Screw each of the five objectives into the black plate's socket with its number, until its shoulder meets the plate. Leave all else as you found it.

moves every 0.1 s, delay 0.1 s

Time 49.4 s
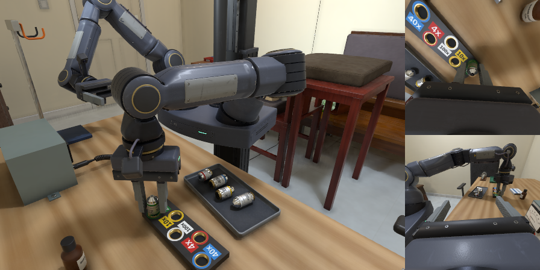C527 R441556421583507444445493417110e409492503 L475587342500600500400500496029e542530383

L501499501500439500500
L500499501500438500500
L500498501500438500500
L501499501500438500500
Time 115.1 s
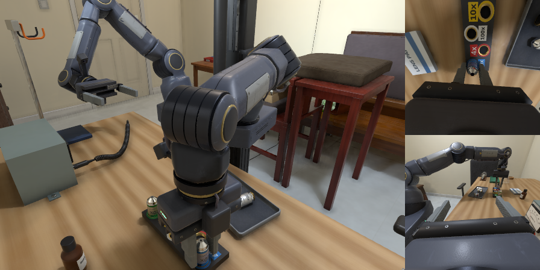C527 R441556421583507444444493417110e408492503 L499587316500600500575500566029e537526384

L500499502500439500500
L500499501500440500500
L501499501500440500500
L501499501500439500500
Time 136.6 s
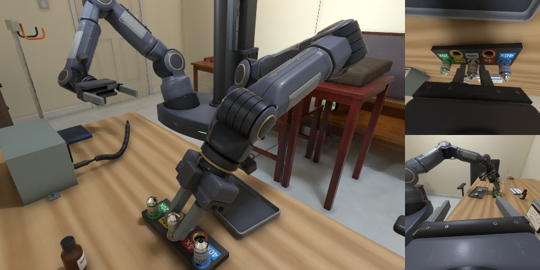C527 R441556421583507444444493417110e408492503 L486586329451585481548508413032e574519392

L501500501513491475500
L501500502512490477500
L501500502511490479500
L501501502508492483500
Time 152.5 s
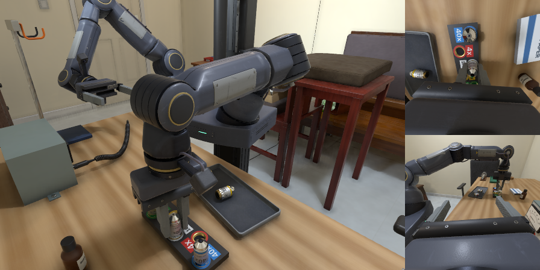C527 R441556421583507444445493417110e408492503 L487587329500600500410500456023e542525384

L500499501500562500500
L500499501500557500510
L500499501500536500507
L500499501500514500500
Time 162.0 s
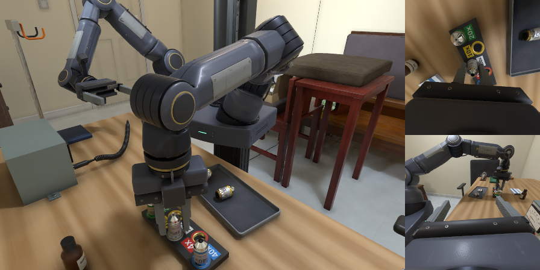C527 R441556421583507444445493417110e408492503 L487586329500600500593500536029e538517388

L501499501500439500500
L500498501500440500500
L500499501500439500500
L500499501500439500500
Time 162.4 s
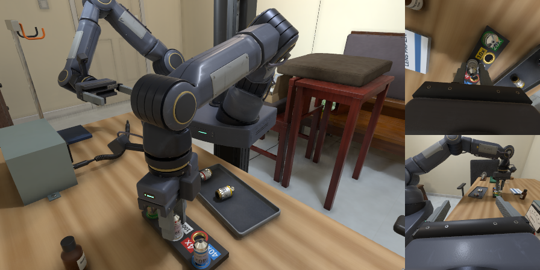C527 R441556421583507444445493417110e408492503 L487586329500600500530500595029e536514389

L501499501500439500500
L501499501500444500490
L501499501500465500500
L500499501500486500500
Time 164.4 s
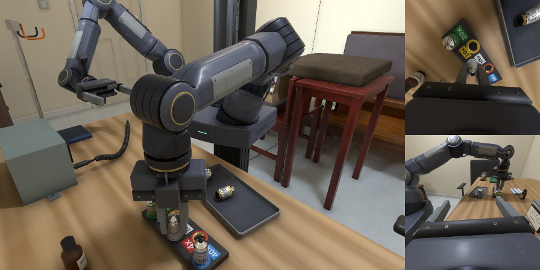C527 R441556421583507444445493417110e408492503 L487587329500600500599500490022e539518387

L501499502500562500500
L501499502500561500500e501504498
L501499502500560500500
L501499502500560500500
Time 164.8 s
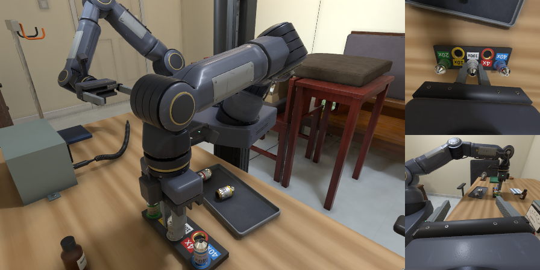C527 R441556421583507444445493417110e408492503 L487587329500600500554500416022e540520386

L501499502500562500500
L501499501500561500500
L501499501500562500500
L501499501500561500500
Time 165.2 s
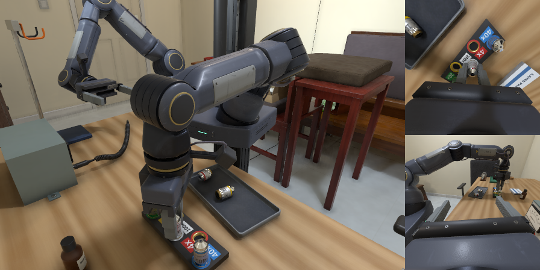C527 R441556421583507444445493417110e408492503 L487587329500600500468500405022e541522385

L501499501500562500500
L501499501499561500500
L501499501499561500500
L501499501500562500500
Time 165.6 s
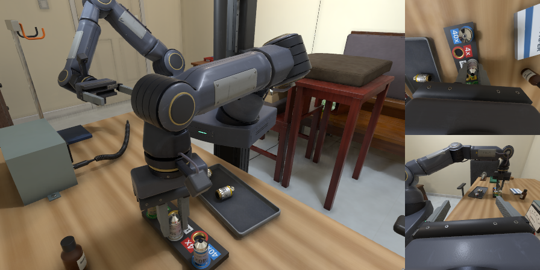C527 R441556421583507444445493417110e408492503 L487587329500600500406500465022e543524384

L501499501500562500500
L500499501500558500510
L500499501500535500507
L500499501500513500500
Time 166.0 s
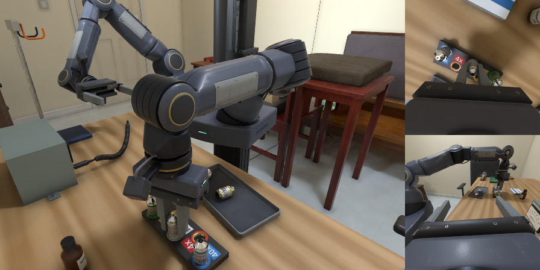C527 R441556421583507444445493417110e408492503 L487587329500600500412500547022e544527384

hold
L500499501500500500500
hold
hold
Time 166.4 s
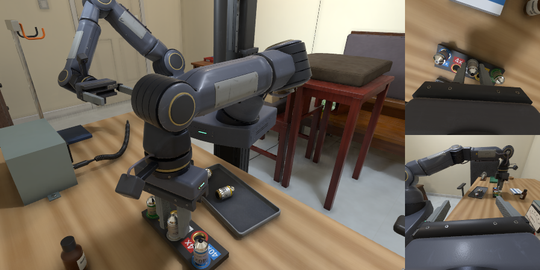C527 R441556421583507444445493417110e408492503 L487587329500600500414500551029e543527383

hold
L500500501499476500500
L500499501500452500500
L501499501500442500500
L501499501500441500500
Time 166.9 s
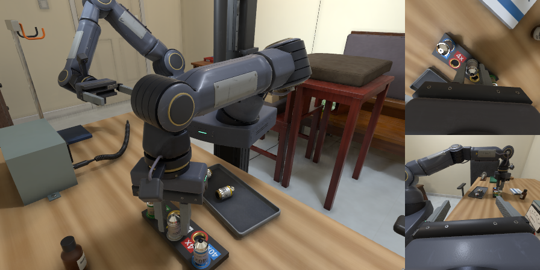C527 R441556421583507444445493417110e408492503 L487587329500600500400500509029e543526384

L500499501500442500500
L500498500500441500500
L500498501500441500500
L501499501499441500500e496492503
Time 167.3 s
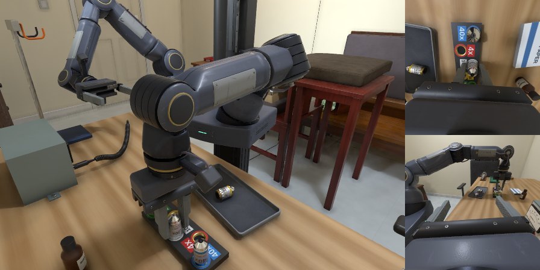C527 R441556421583507444445493417110e408492503 L487587329500600500428500431029e542524384

L501499501499441500500
L500499501500441501500
L500499501500440501500
L501499501500441500500
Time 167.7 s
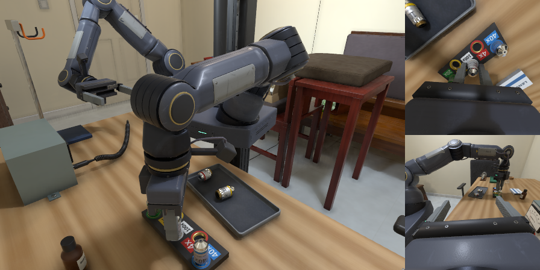C527 R441556421583507444445493417110e408492503 L487587329500600500506500400029e541521386

L500499501500442500500
L500499501500442500500
L500499501500441500500
L501499501500440500500
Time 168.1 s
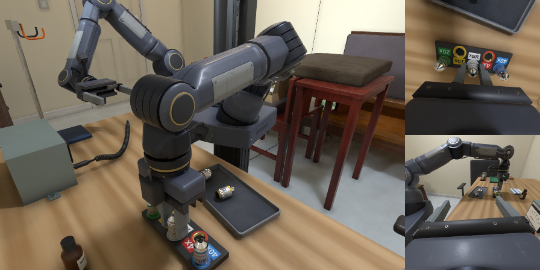C527 R441556421583507444445493417110e408492503 L487587329500600500579500439029e540519386

L501499501500440500500
L500499501500442500500
L500499501500441500500
L500499501500442500500
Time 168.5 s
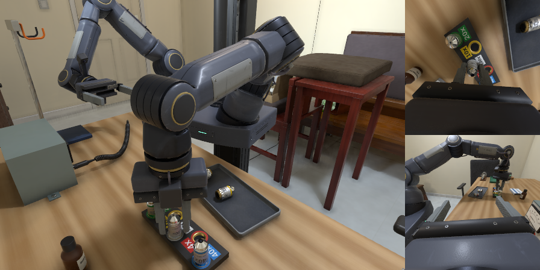C527 R441556421583507444445493417110e408492503 L487587329500600500598500521029e538517387

L500499501500441500500
L500499501500440500500
L501498500500440500500e492493504
L501499501500442500500
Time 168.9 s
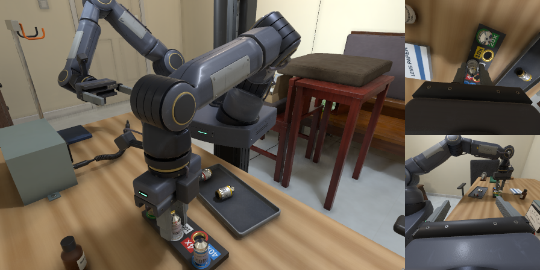C527 R441556421583507444445493417110e408492503 L487587329500600500547500588029e537515389

L500499501500442500500
L500500501500445500488
L500498500500465500500
hold
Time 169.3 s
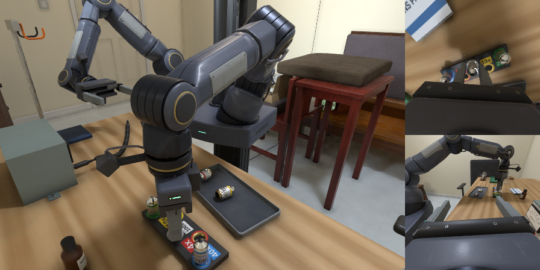C527 R441556421583507444445493417110e408492503 L487587329500600500470500595029e534512390

L501499501
hold
L501500502500500500500
L501500502500504500494
L501500502500524500500
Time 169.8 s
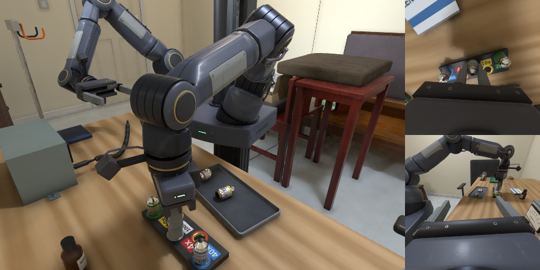C527 R441556421583507444445493417110e408492503 L487586329500600500466500594022e534512390

L501500502500545500500
L501500501500556500500
L501500501500559500500
L501500501500558500500
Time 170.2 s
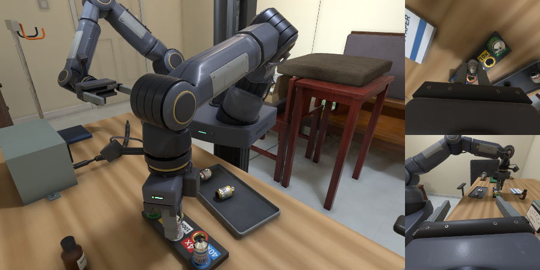C527 R441556421583507444445493417110e408492503 L487586329500600500528500596022e535514389

L501500501500558500500
L501500501499558500500
L501500501499558500500
L501500501500558500500
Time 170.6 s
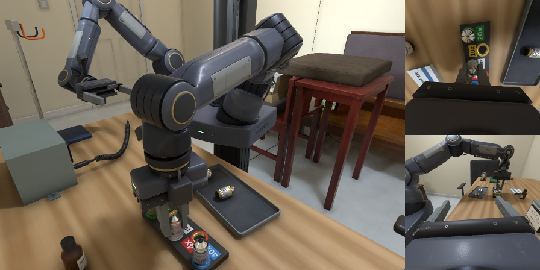C527 R441556421583507444445493417110e408492503 L487586329500600500591500542022e538516388

L501500501500557500500
L501500501499557500500
L500500501500558500500
L500500501500559500500
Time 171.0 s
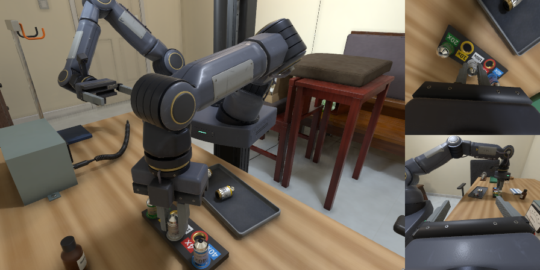C527 R441556421583507444445493417110e408492503 L487586329500600500592500460022e540518387

L500500501500558500500
L500500501500558500500
L500500501500558500500
L500500501500557500500
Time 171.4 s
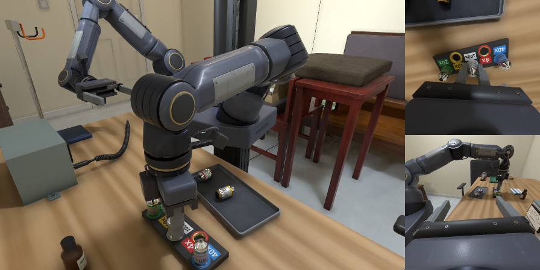C527 R441556421583507444445493417110e408492503 L487586329500600500530500405022e541521386

L500500501500558500500
L500500501500559500500
L500500501500559500500
L500500502500559500500
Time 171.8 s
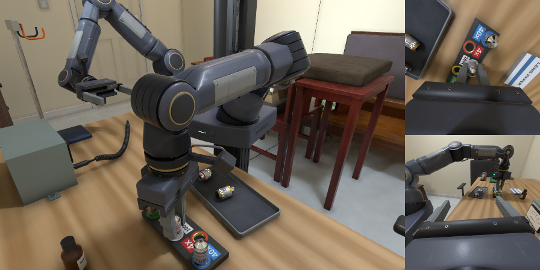C527 R441556421583507444445493417110e408492503 L487586329500600500448500414022e542523385

L500500502500557500500
L500500502500557500500e499503499
L500500502500556500500
L500500502500544500500
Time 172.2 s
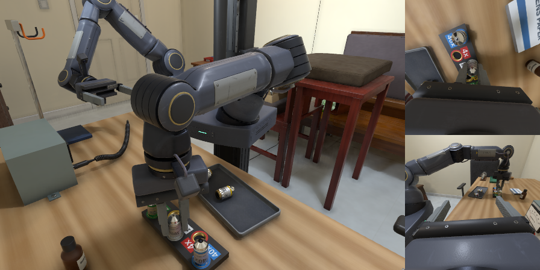C527 R441556421583507444444493417110e408492503 L487586329500600500402500481022e543525384

L500500502500532500500
L500500502500525500500
L500500502500524500500
L500500502500524500500
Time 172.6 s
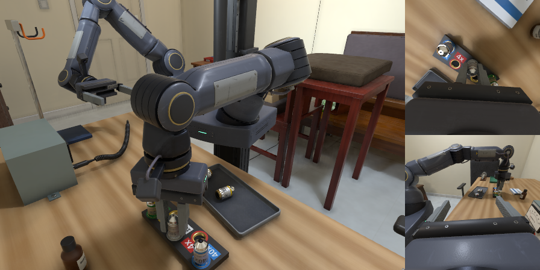C527 R441556421583507444445493417110e408492503 L487586329500600500404500528022e543526384

L501500501500522500500
L500500501500514500500
L500500501500506500500
hold
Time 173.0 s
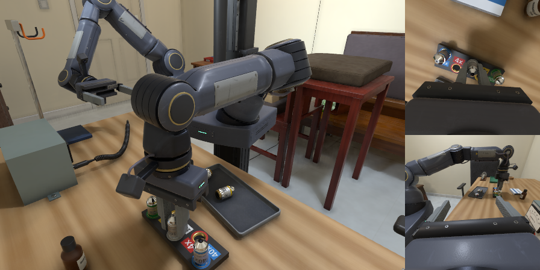C527 R441556421583507444445493417110e408492503 L487586329500600500414500551022e543527384

hold
L500500501500500500512
hold
hold
hold
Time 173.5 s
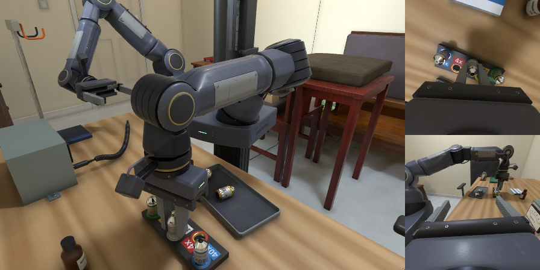C527 R441556421583507444445493417110e408492503 L487587329500600500414500551029e543527384

hold
hold
L501494501
L501489501
L500482502500498500500
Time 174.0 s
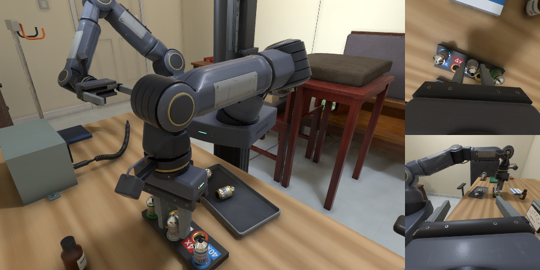C527 R441556421583507444445493417110e408492503 L487586329500600500414500551034e543526384

L501477504500495500500
L503476508501486498500
L505480514502476497497
L506488520503464495500
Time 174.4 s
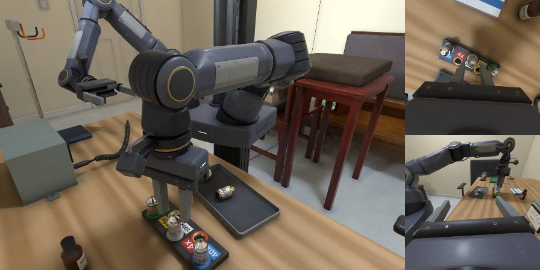C527 R441556421583507444445493417110e408492503 L487578331501600501410501543034e543522385

L508495525503456493500
L508498527502452491500
L509499528501450490500
L509499528500450489500
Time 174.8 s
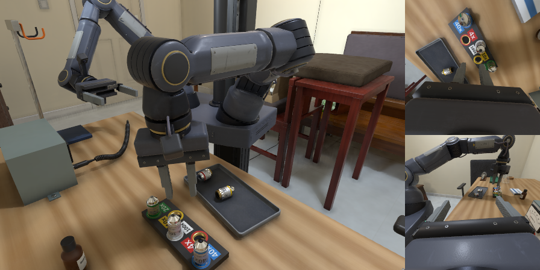C527 R441556421583507444445493417110e408492503 L490575340509599507402510484031e545517387

L509499527499450489500
L508499527498451488500
L509499528497451486497
L508500528495452485500
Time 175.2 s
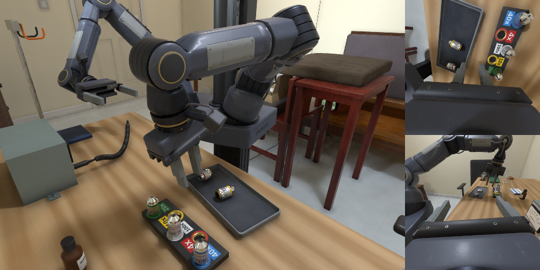C527 R441556421583507444445493417110e408492503 L494575351518597515441523423031e546512390

L509499528494451484500
L509499528493452484500
L508499527493453483500
L507499525492457483500
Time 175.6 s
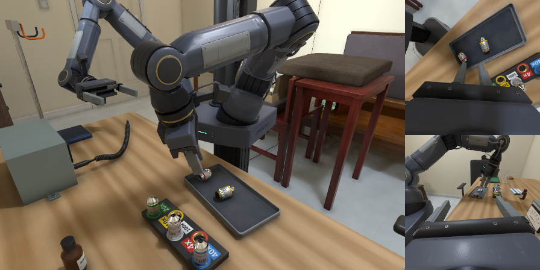C527 R441556421583507444445493417110e408492503 L498575363526594522510520403028e546506393

L507499522493464485500
L505499516494475489500
L504499510496484493500
L501499504498492497500
